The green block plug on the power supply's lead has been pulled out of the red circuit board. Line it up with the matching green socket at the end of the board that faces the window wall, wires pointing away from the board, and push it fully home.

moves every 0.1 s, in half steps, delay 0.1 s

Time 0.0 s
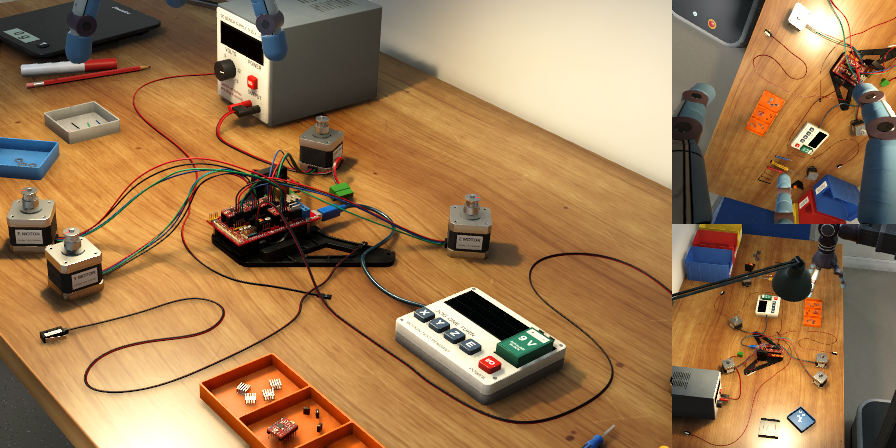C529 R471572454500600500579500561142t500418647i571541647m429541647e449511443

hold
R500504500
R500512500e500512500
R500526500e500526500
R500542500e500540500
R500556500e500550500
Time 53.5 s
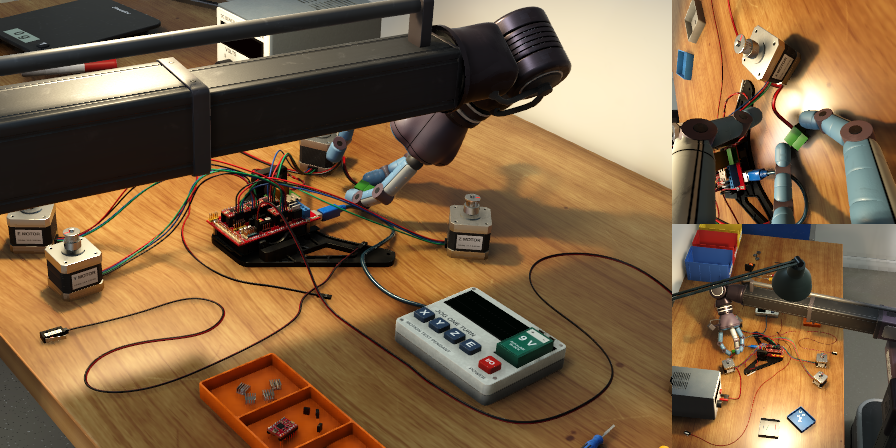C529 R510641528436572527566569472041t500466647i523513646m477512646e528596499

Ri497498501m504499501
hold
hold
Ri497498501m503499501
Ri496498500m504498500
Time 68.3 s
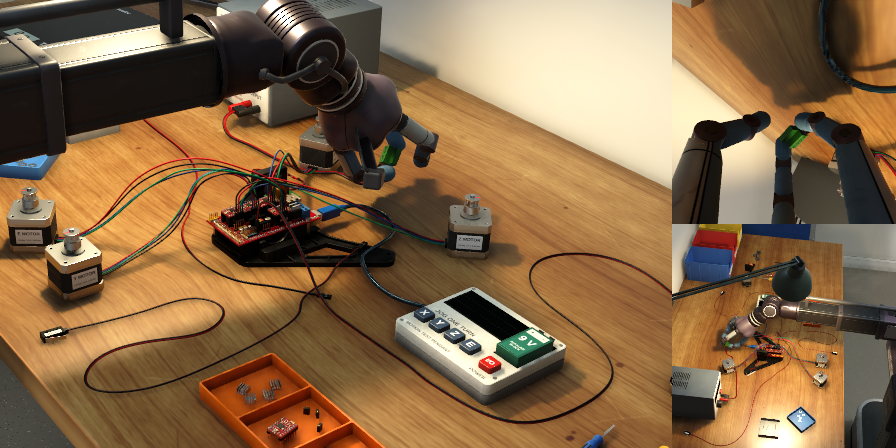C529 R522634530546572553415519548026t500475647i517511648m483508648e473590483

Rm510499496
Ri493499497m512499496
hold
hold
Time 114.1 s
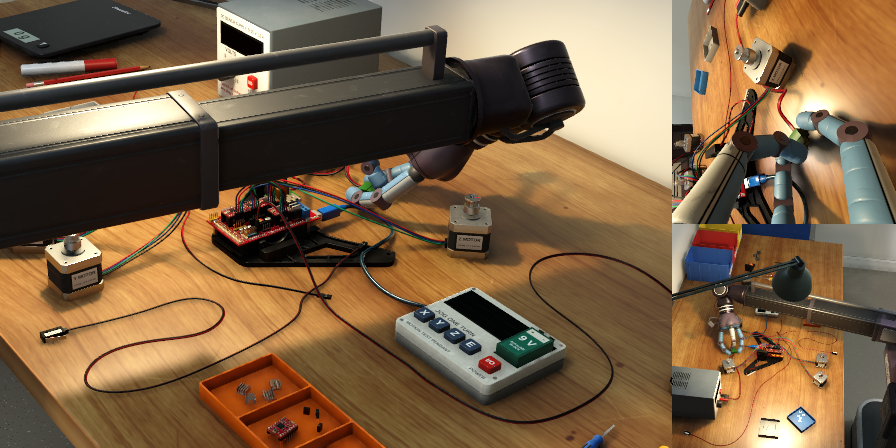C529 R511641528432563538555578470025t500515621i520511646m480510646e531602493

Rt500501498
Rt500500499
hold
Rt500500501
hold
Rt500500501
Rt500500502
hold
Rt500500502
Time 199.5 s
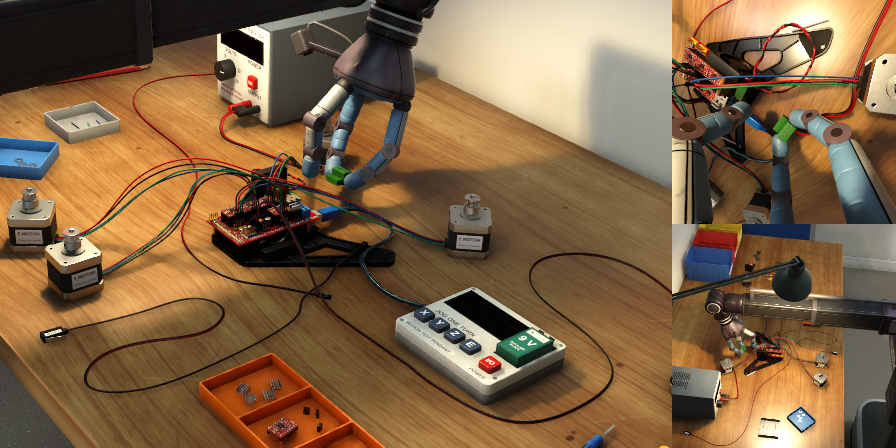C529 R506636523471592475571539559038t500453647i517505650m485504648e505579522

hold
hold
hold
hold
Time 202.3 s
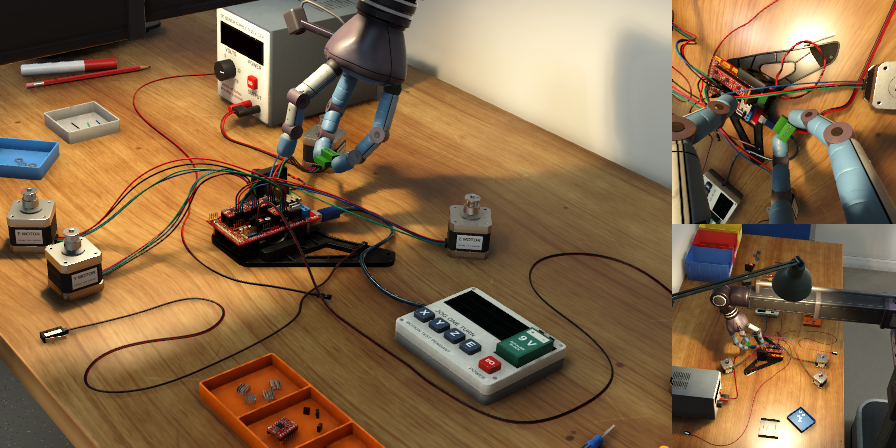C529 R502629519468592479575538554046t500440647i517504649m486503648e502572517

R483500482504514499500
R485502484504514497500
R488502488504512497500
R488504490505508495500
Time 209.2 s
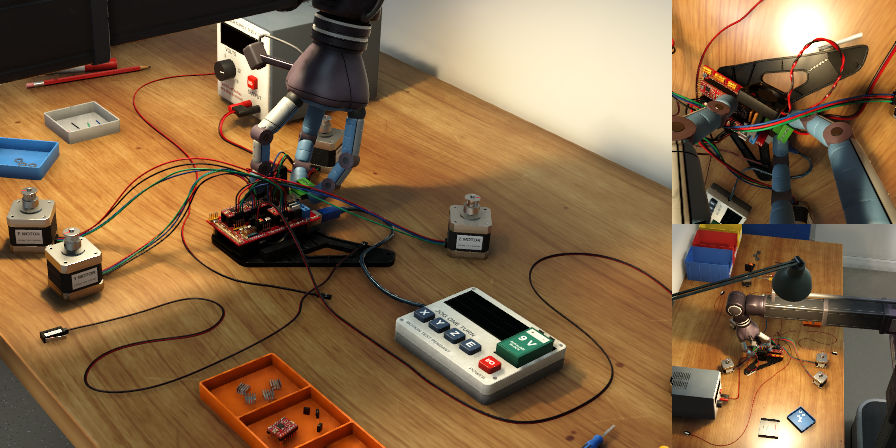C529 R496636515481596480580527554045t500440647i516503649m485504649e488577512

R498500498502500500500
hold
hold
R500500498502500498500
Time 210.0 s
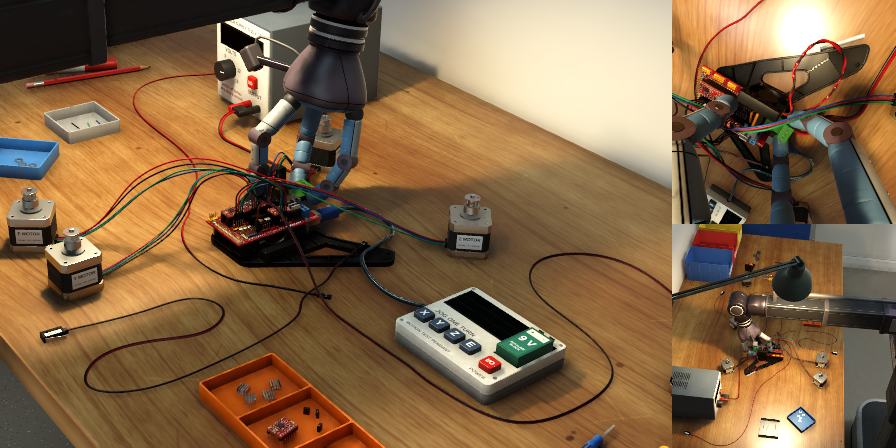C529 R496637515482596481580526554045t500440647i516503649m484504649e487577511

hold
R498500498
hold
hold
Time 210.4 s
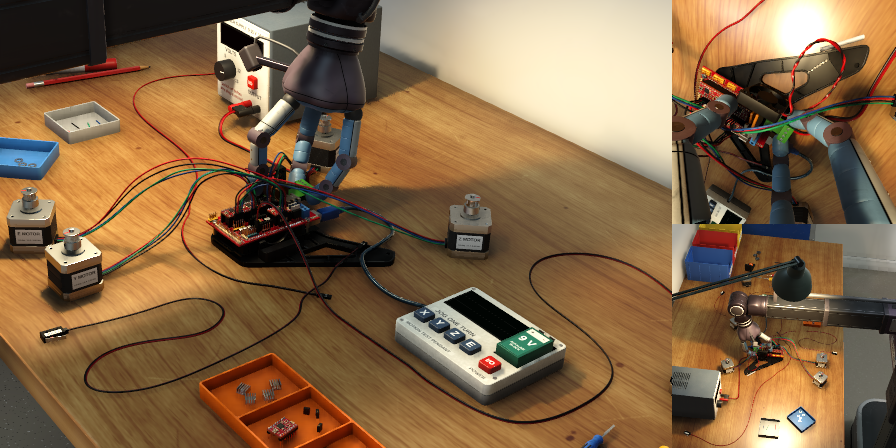C529 R495637515482597481580525555045t500440647i516503649m485504649e487577511

R498500498
hold
hold
hold
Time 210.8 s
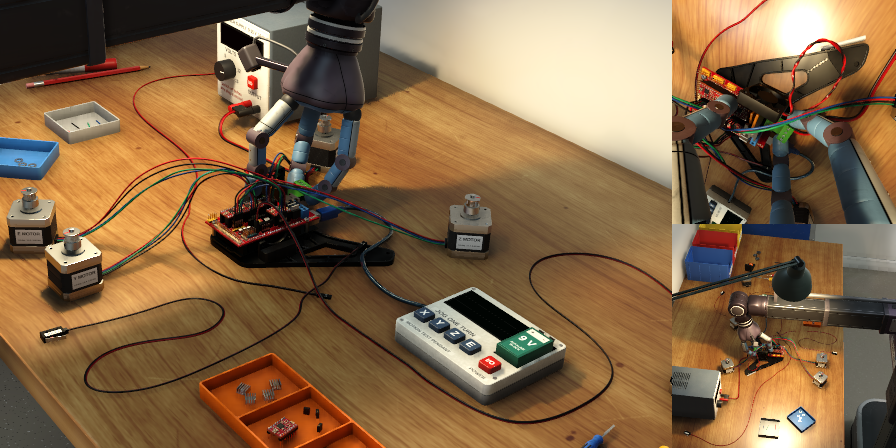C529 R495637515482597481580525555045t500440647i516503649m485504649e487577511

hold
hold
Rt500519500
hold
hold
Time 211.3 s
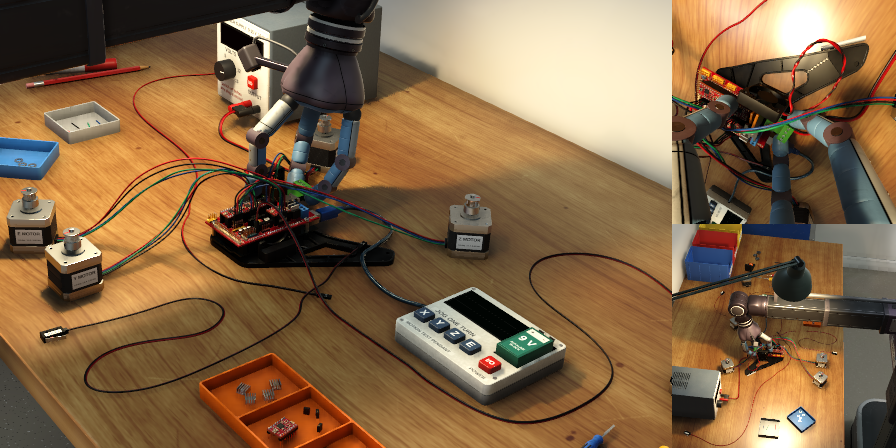C529 R495637515482597481580525555043t500444647i516503649m485504649e487577511

hold
Rt500506499
Rt500509499
hold
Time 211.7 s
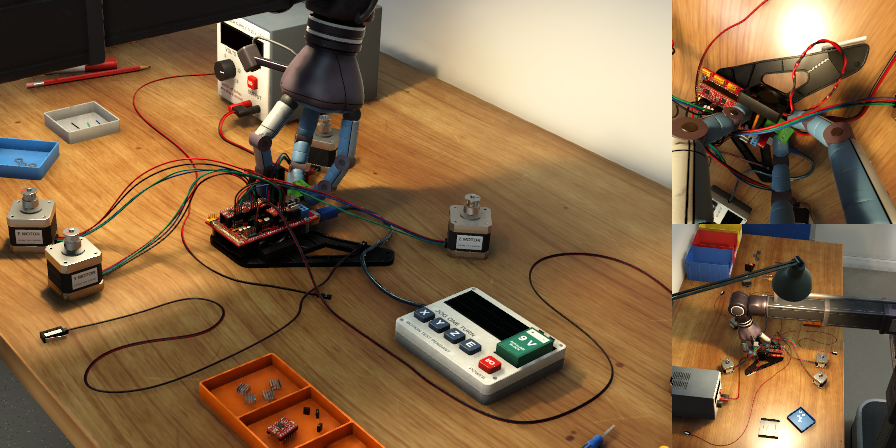C529 R495637515482597481580525555035t500456647i516504649m484504649e487577510

hold
Rt500502500
Rt500504499
Rt500505498
Rt500507497
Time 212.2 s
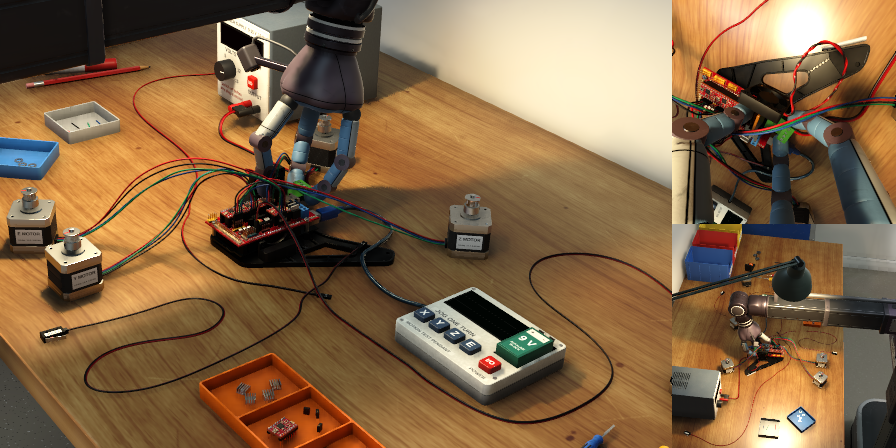C529 R495637515482597481580525555034t500457647i516504649m484504649e487577510

Rt500509497
Rt500511497
R500500500500500500500
hold
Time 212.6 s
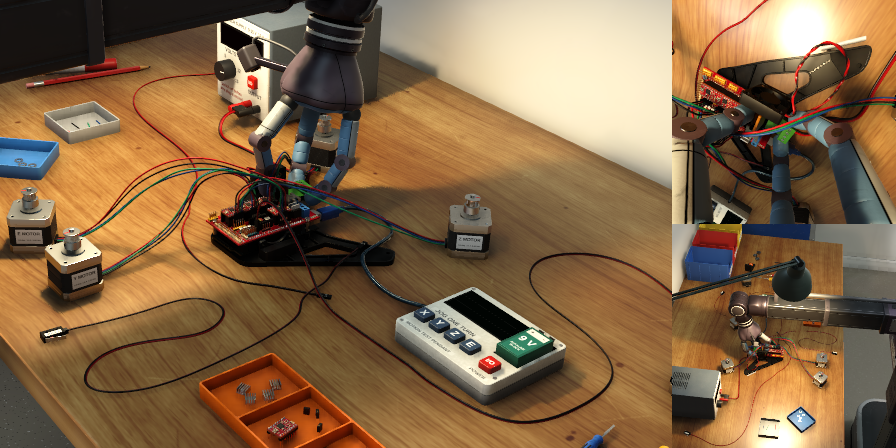C529 R495637515483597481580525555033t500458646i516505649m484505650e487577510

hold
Rt500494500
Rt500489500
Rt500485500
Rt500492500
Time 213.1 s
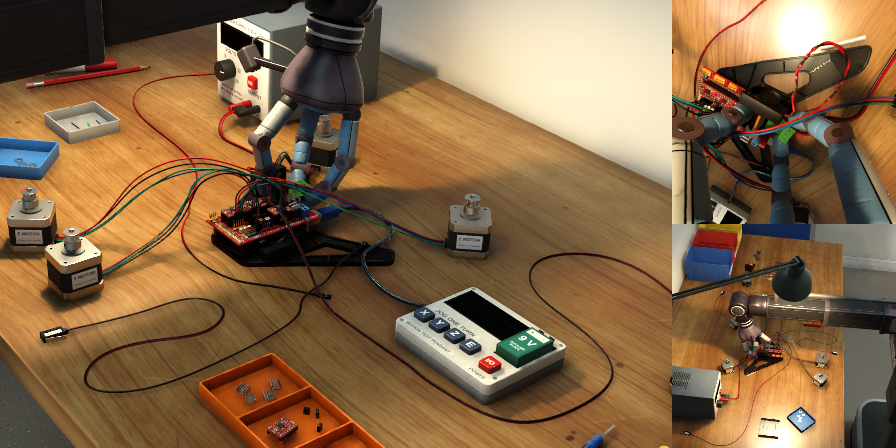C529 R495637515483597481580525555036t500454646i516505649m484505650e487577510

Rt500502500
Rt500507500
hold
hold
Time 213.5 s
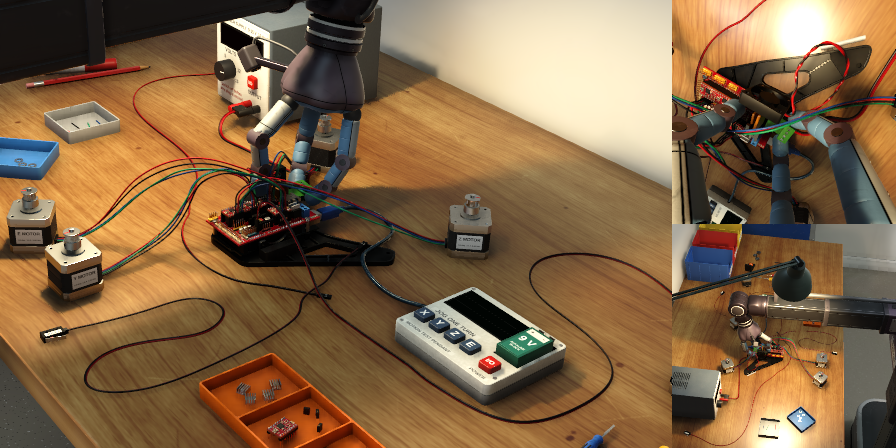C529 R495637515482597481580525555039t500450646i516504649m484504650e487577510

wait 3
R500500498
hold
hold
R502500498
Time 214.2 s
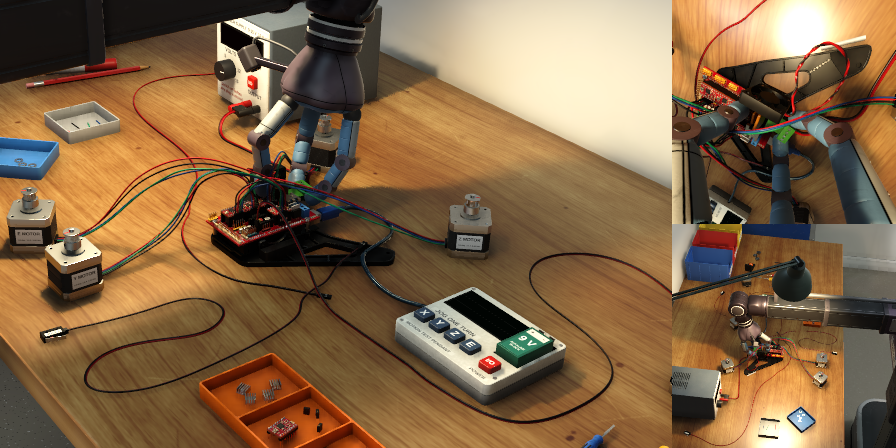C529 R495637515482597481580525555038t500452646i516505649m484504650e487577510

hold
R501500496
hold
hold
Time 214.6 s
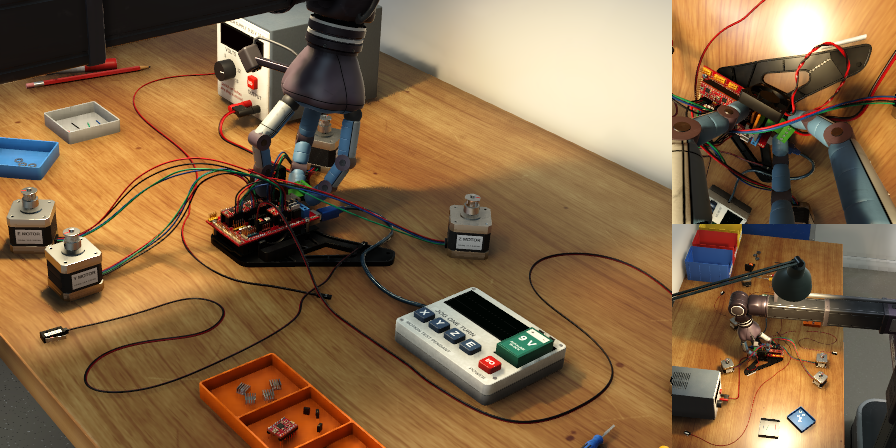C529 R495637515482597481580525555037t500452646i516504649m485504649e487577510

R498500498
hold
hold
hold
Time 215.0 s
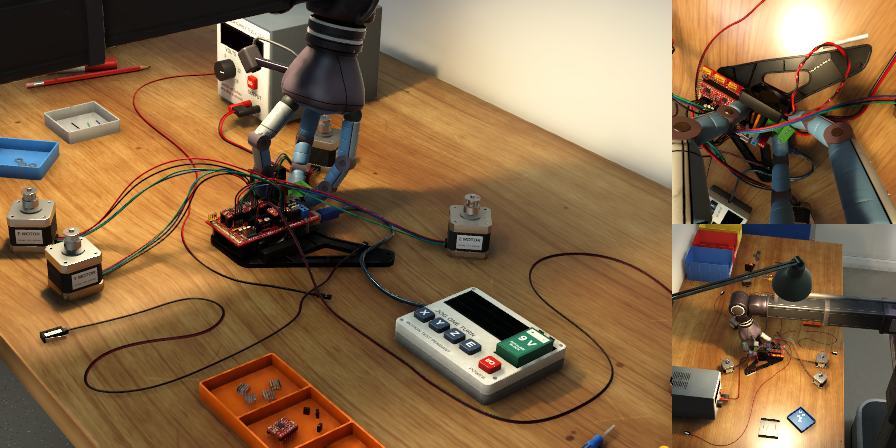C529 R495637514482597481580525555037t500452646i516504649m485504649e487577510

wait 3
Rt500508501
R500500498
hold
Rt500506500
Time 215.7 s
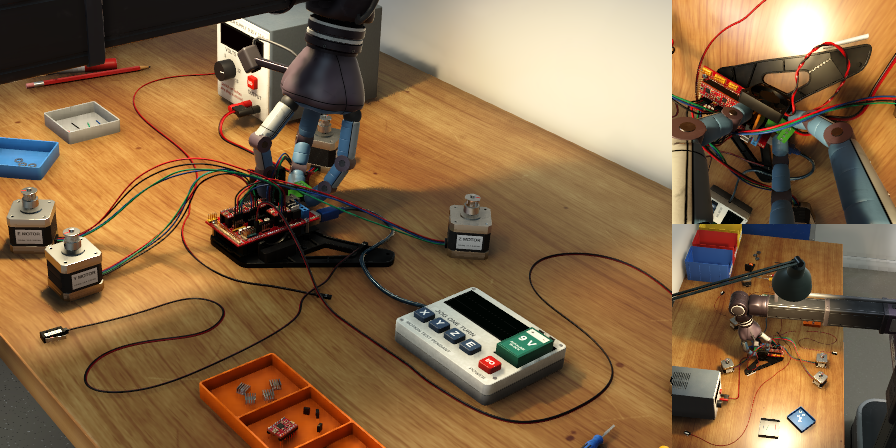C529 R495637514482597481580525555034t500457647i516504649m485504649e487577510

Rt500509500
Rt500512499
hold
R502502500502500498500
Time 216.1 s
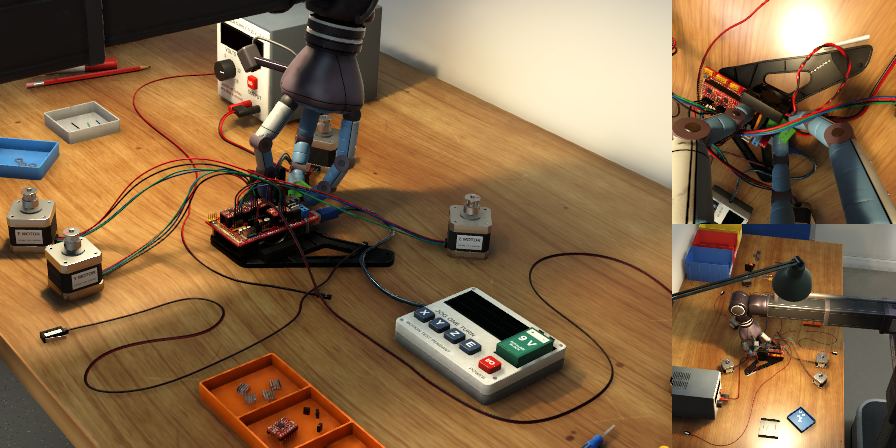C529 R495636514482596481580526554033t500458647i516505649m485504649e487577510

Rt500501499
Rt500502498
Rt500503498
Rt500506497
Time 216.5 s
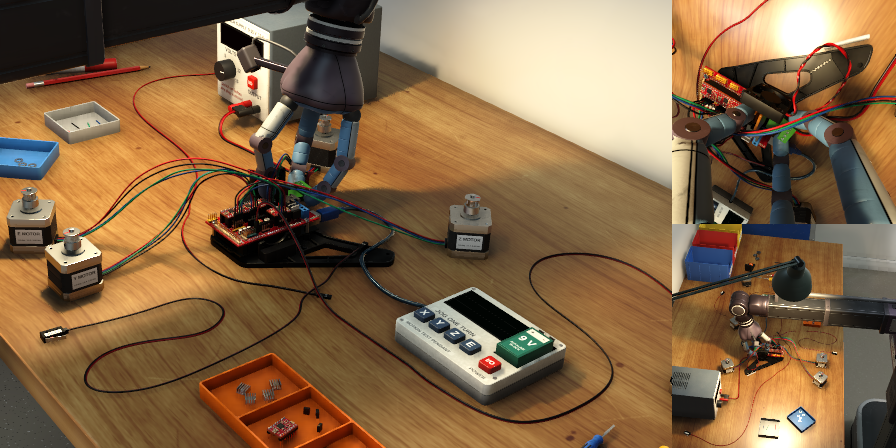C529 R495637514482597481580525554034t500458647i517505649m485504649e487577510

Rt500509497
Rt500511498
Rt500513499
hold
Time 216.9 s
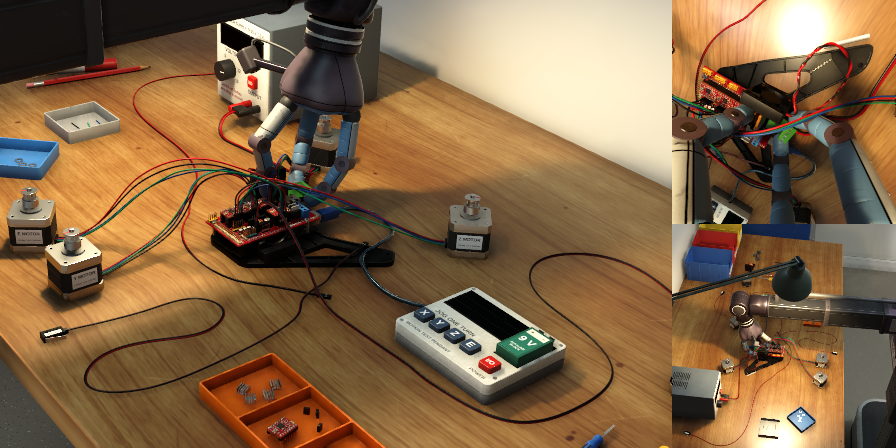C529 R495637514483597481580525555033t500459645i517505649m485505649e486577509

Rt500501501
Rt500493500
Rt500487500
Rt500483498
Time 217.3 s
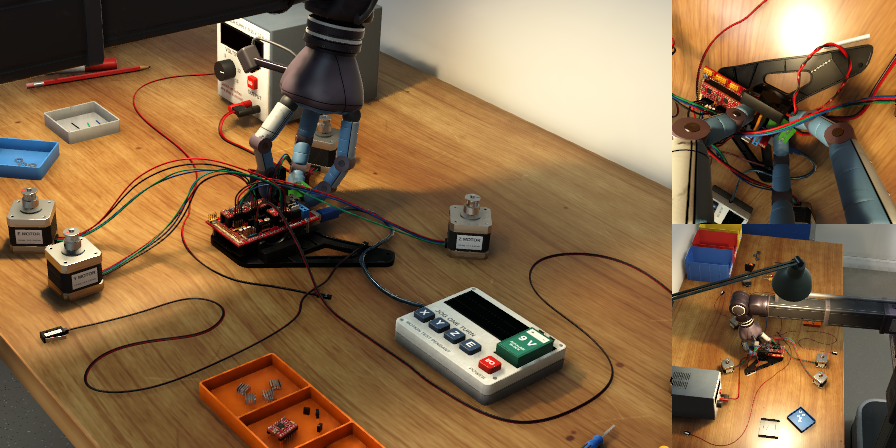C529 R495637514483597481580525555034t500458647i517505649m485504649e487577510

Rt500480498m516498493
Rt500491499i484499494
Rt500506501
Rt500512502
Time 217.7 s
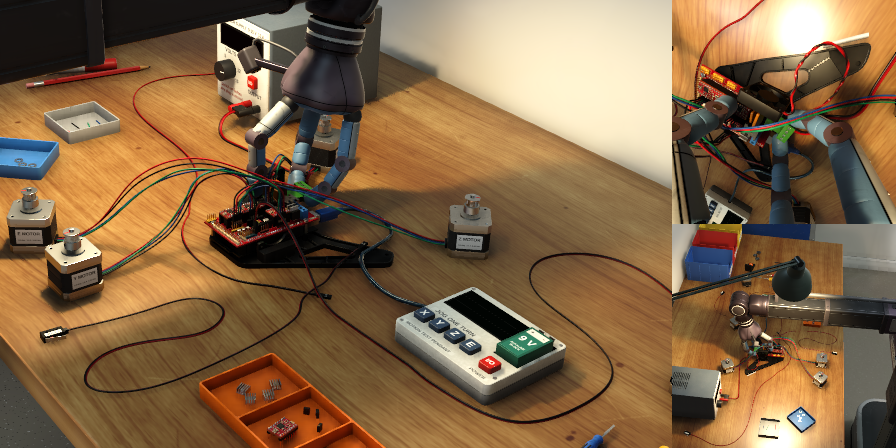C529 R495637514483597481580525555046t500440645i517504649m485503649e487577510

hold
hold
hold
hold
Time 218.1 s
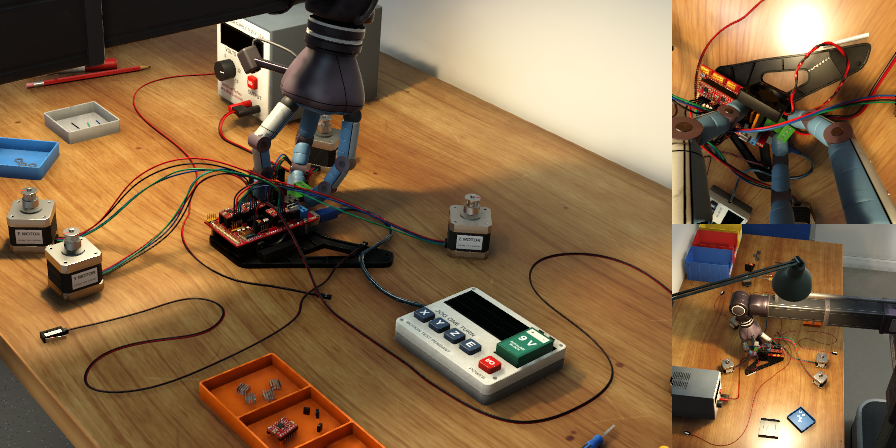C529 R495637514483597481580525555038t500451647i517504649m485503649e487577510

R500500500500502500500
R500500500500506500500
R500500500500508500500
R502500500500510500500
R502500500500510500500
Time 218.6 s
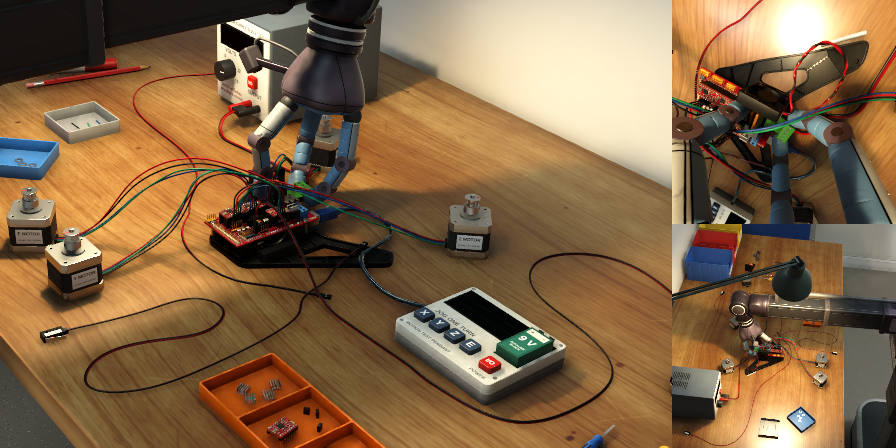C529 R495637514482597482582525552038t500452647i517504649m485503649e487577509

R502500500500510500500
hold
hold
hold
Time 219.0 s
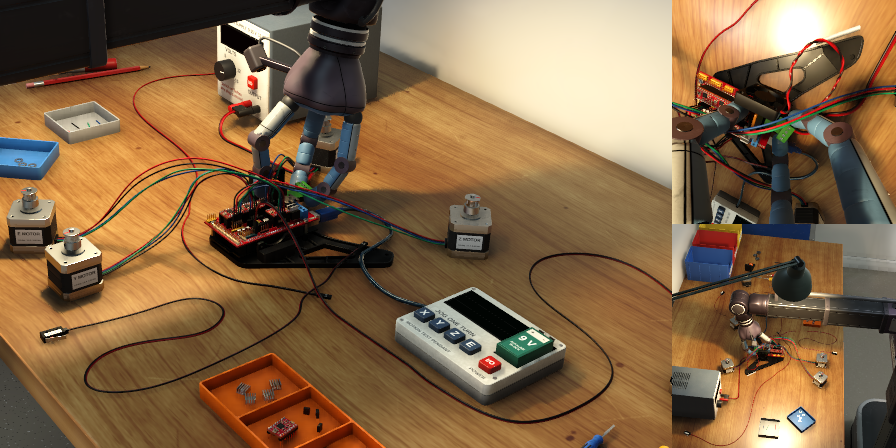C529 R496637514481597483584525548038t500452647i517504649m485503649e488577509

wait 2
R500500500502498502500
R500500498503496504500
R500500498505492505500
R500500498505492505500
R500500498505492505500
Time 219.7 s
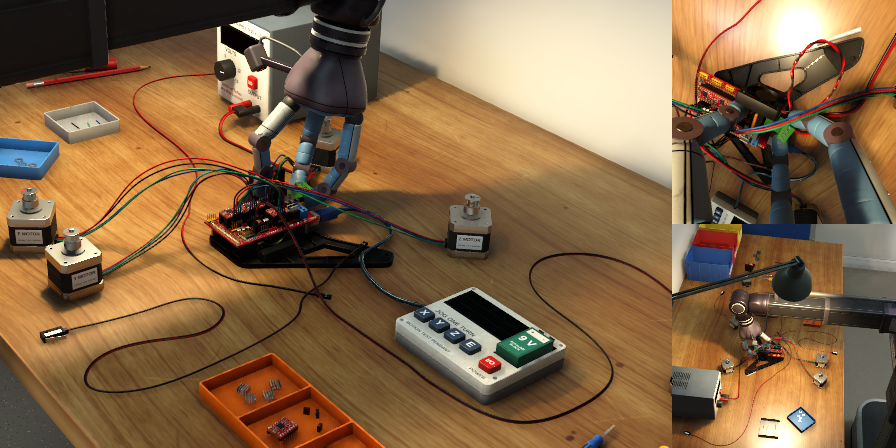C529 R496637514480597484583525550038t500452647i517504649m485503649e488577508

R500500498505492503500
R500500498503492504500
R498498498502492502500
hold
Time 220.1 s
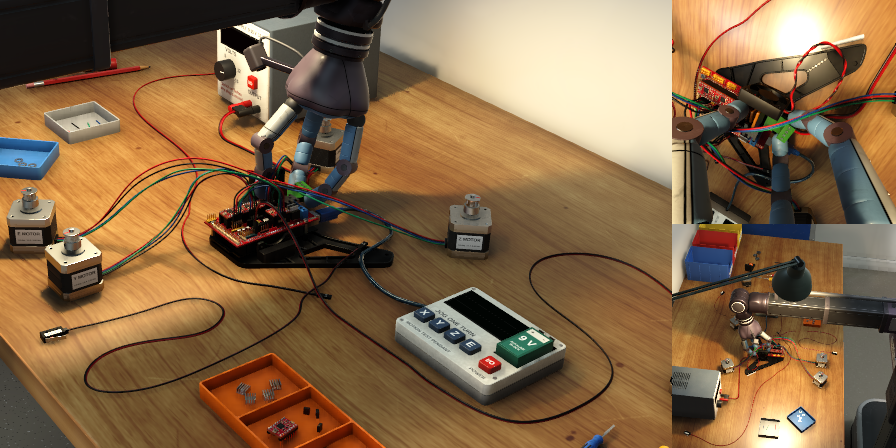C529 R495637514479597486580526555038t500452647i517504649m485503649e489577507

R498500500500492500500
R498500500500492500500
R496500501500490500500
R496500499500492500500
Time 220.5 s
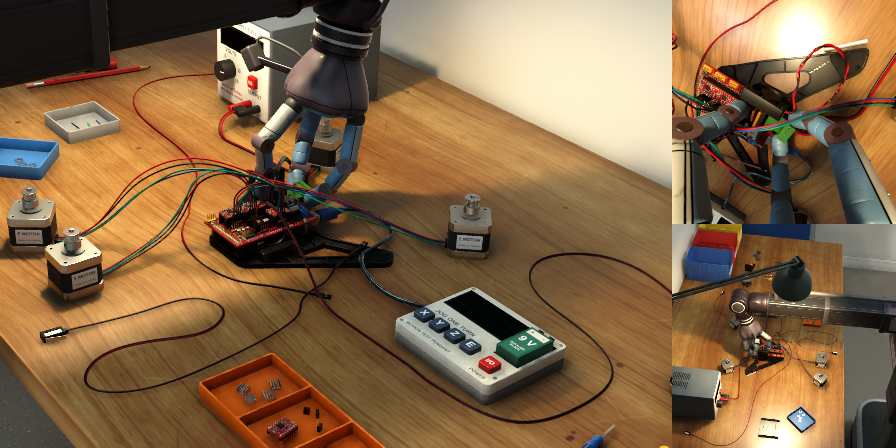C529 R495637514479597485577526558038t500452647i517504649m485503649e489577508

R496498499500492500500
hold
hold
hold
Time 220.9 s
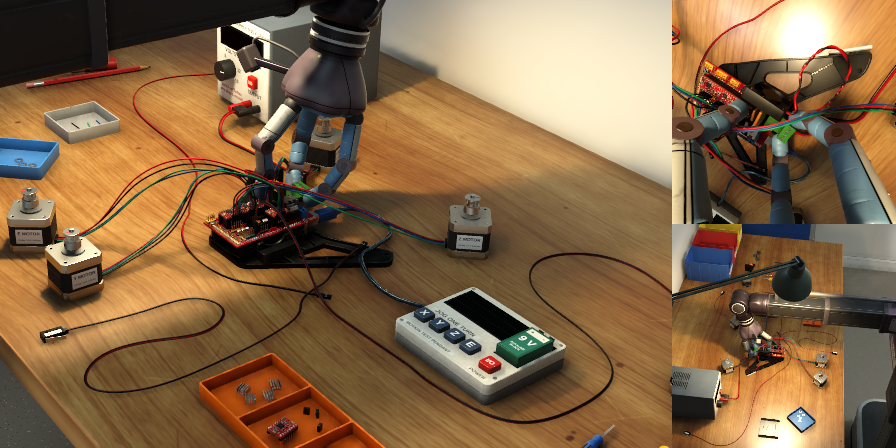C529 R495637514480597484574526562038t500452647i516505649m485503649e488577508

hold
hold
R500500500500504498500
R500500500498508498500
R500500498497512496500
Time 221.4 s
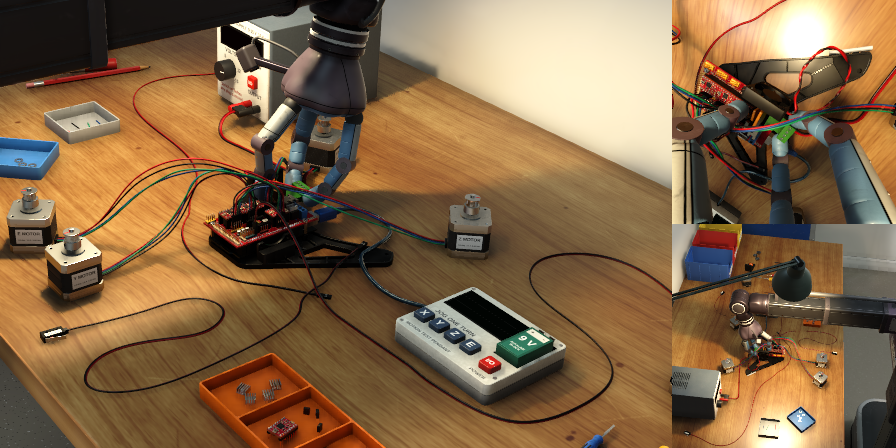C529 R495637514480597484575526561038t500452647i516505649m485503649e488577508

R500500498497514496500
R500500498497514496500
R502500498495514497500
R502500498498512498500
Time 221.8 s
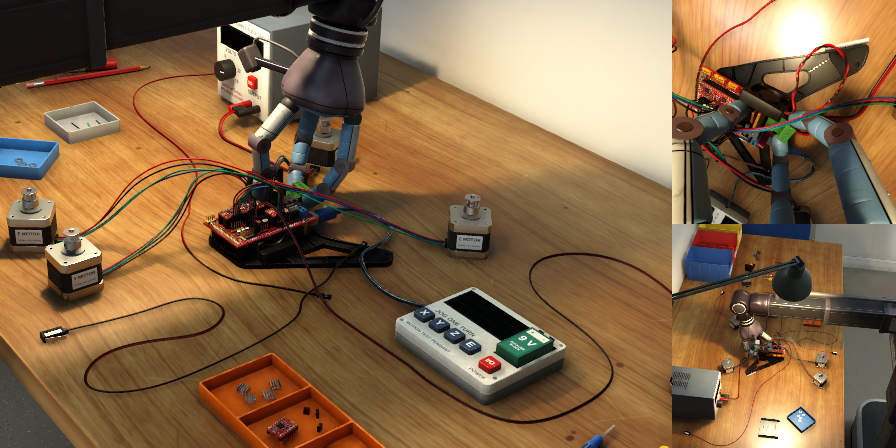C529 R495637514480597484580525555038t500452647i516505649m485504649e487577508

hold
R500500498500504500500
hold
hold
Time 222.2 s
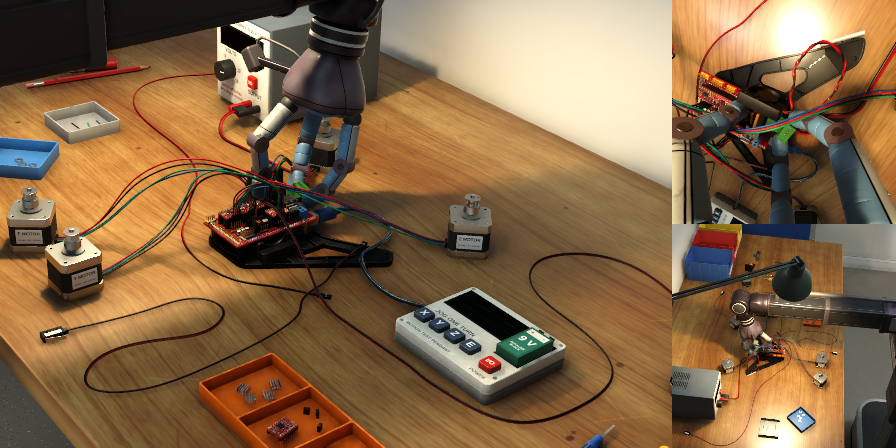C529 R495637514480597484583525550038t500452647i517504649m485504649e488577508

Rt500501499i490500497m509500497
Rt500501500i482495492m513500496
Ri482495491
hold
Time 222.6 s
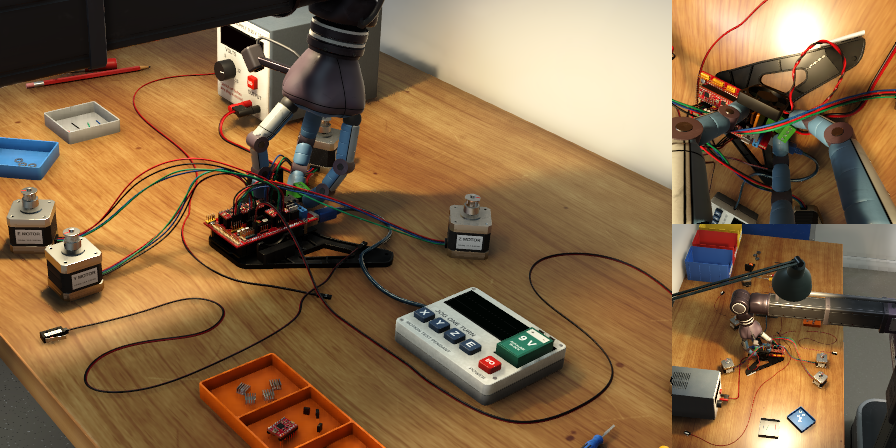C529 R495637514480597484583525550038t500452646i517504649m485504649e488577508

Ri483496492
hold
Ri484497493m514499495
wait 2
R500500500500496500500
R500500500500492500500
R500500500500490500500
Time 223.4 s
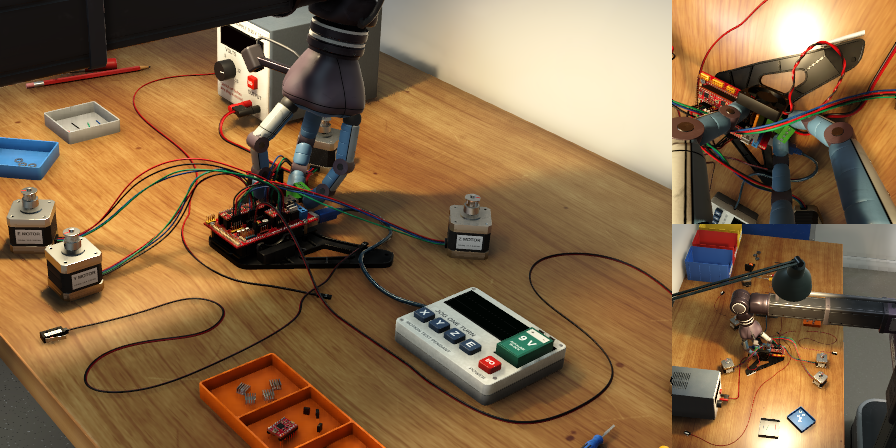C529 R495637514480597484583525551037t500453647i516504649m484504650e488577508

R498500500500488500500
R498500500498488500500
R498500500498490500500
R498500500500490500500
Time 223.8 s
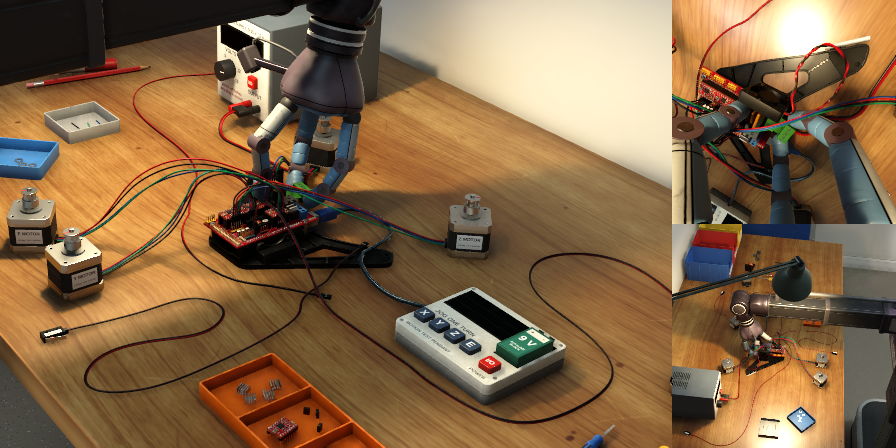C529 R495637514481597482579525556037t500453647i516504649m484504650e487577509

R498498498500490500500
R498498498500490500500
R498498498500492500500
R500500500500494500500
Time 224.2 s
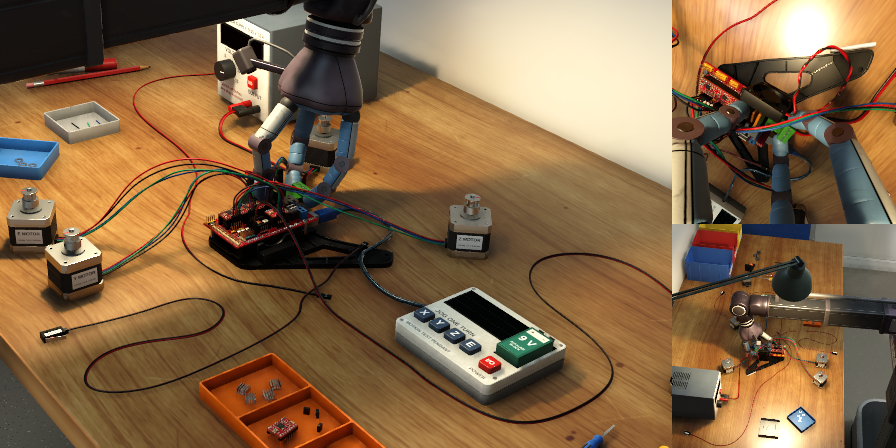C529 R495637514483597481575526561037t500453647i516504649m484504650e486577510

R500500500
hold
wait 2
Rt500510500
hold
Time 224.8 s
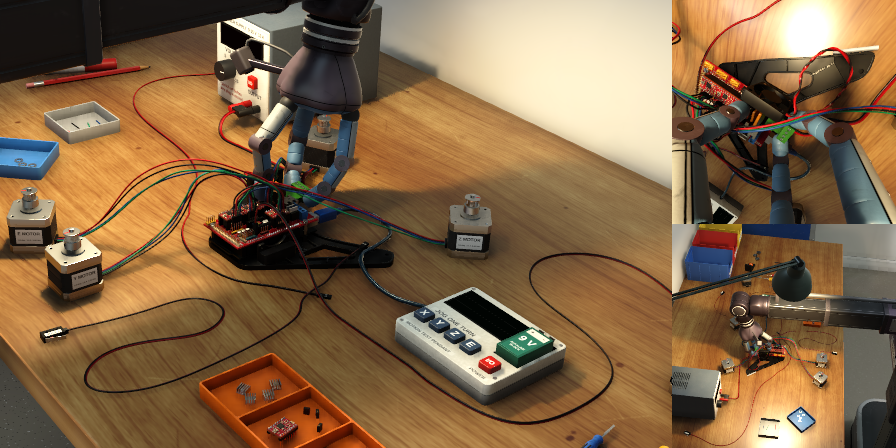C529 R495637514483597480574526562037t500453647i516504649m484504650e486577510

hold
Rt500510499
Rt500513498
Rt500517497
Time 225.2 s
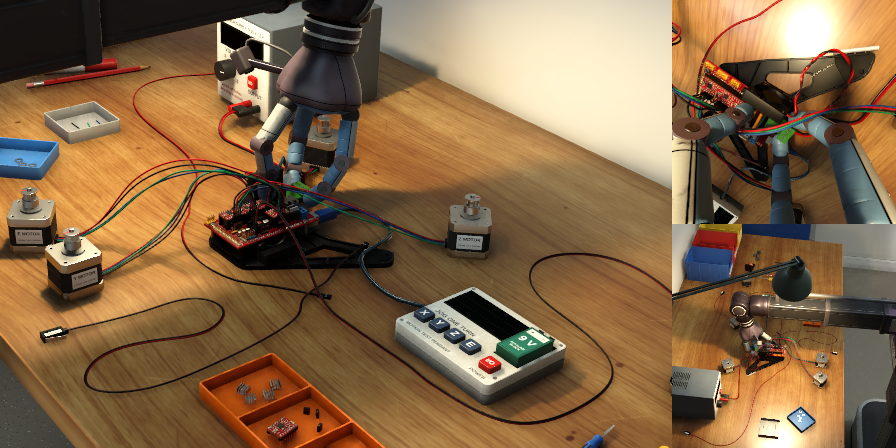C529 R494637514483597480574526562033t500459647i516505649m484505650e486577510

hold
Rt500503499
Rt500503498
Rt500504497
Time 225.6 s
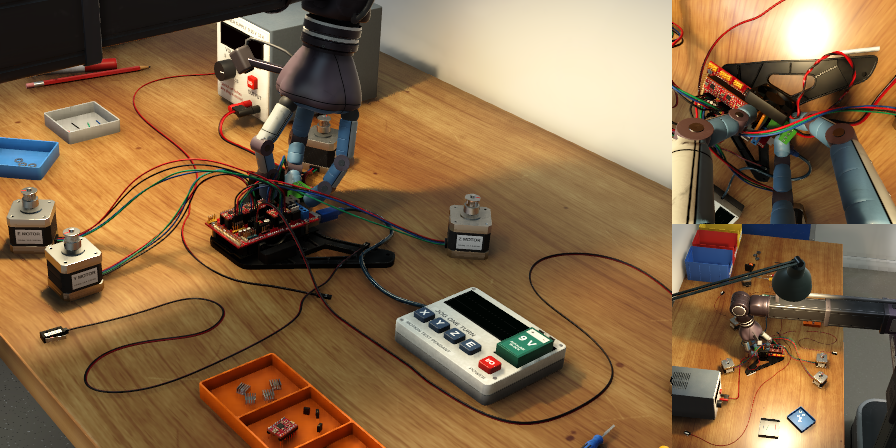C529 R494637514483596480574526562033t500461647i516506649m484506650e486577510

Rt500507497
Rt500510497
Rt500512498
Rt500515499
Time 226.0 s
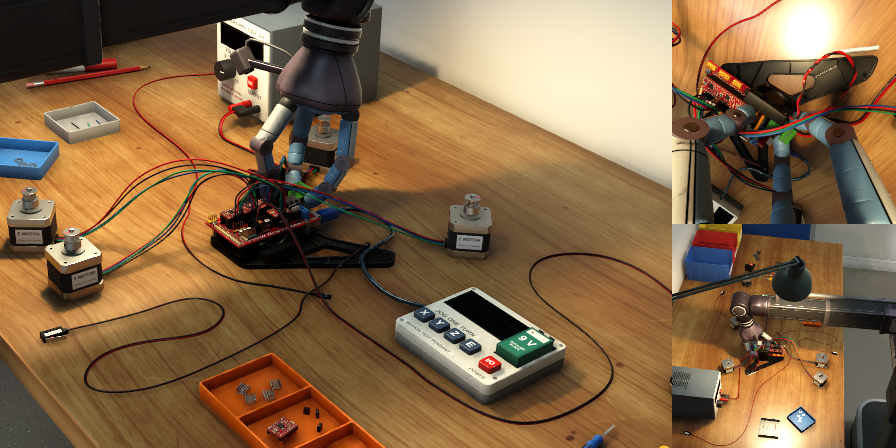C529 R495637514483597481574525562033t500461646i516506649m484506650e486577510

Rt500519499m514496494
Rt500518499
Rt500520498m515495494
R502504502t500523496i485492492
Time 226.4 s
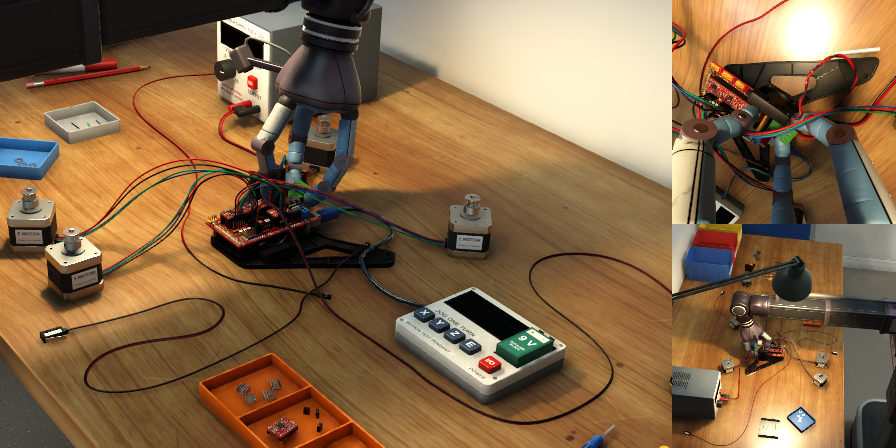C529 R494636513482596480574526562031t500464648i515508649m484507650e486577510

Rt500526493i485493492m515496494
Rt500529489
hold
hold
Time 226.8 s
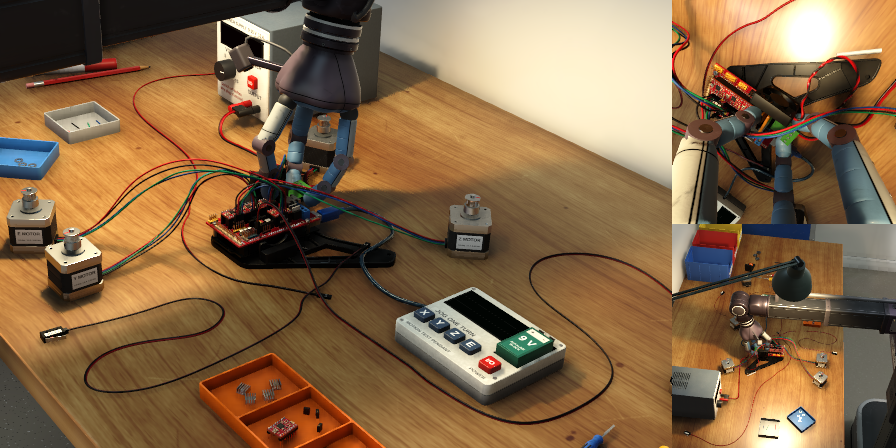C529 R494636513482596479574528562030t500467648i515510649m484509651e486577510

hold
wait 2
R507504505502500500500
hold
R505504503500500500500
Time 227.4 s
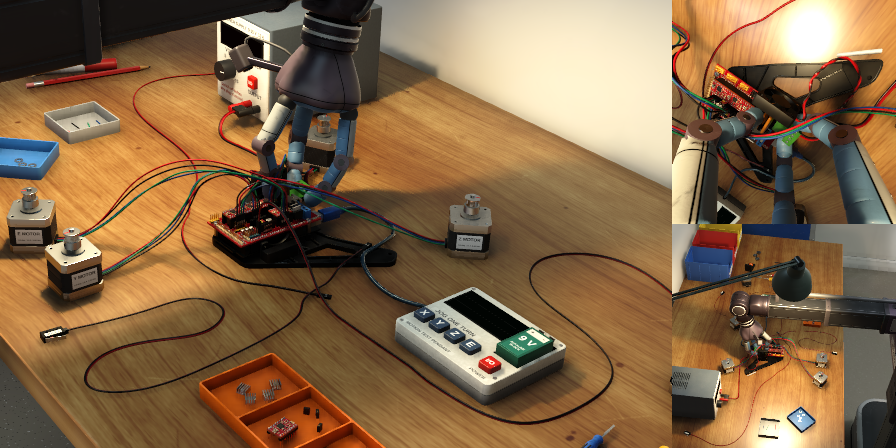C529 R494636513481596479574528562030t500469648i516511649m484510651e486577510

R505502503
R505502503500500500500
R505500503500500500500
R502500502500500502500
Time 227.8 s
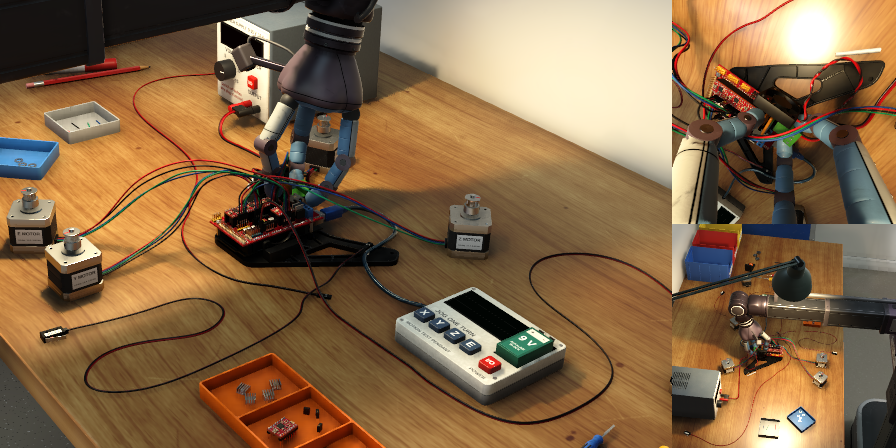C529 R494636513481596479573529562030t500470648i516512649m484510651e487577511

hold
hold
hold
hold
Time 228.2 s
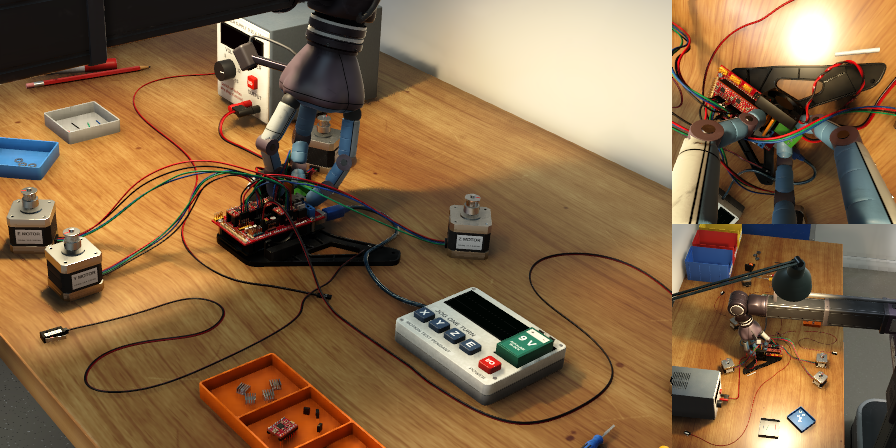C529 R494636513480596479573529562029t500471647i515513649m484510651e488577511

hold
Rt500479500
Rt500478500
Rt500478500m515494494
R500498500t500478497i484497493m514501495
Rt500492499i484499494m513502496
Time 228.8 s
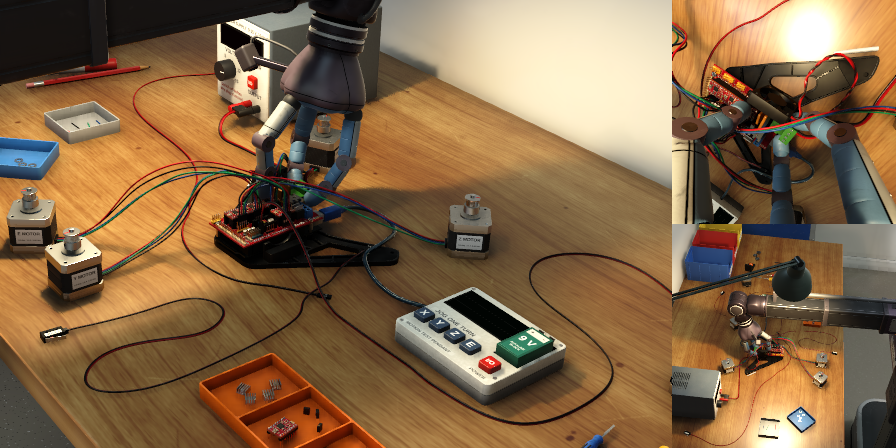C529 R495636514480596479573529562039t500451648i516507648m484505650e488577511

Rt500500499i484499493
Rt500506501m514500495
hold
hold
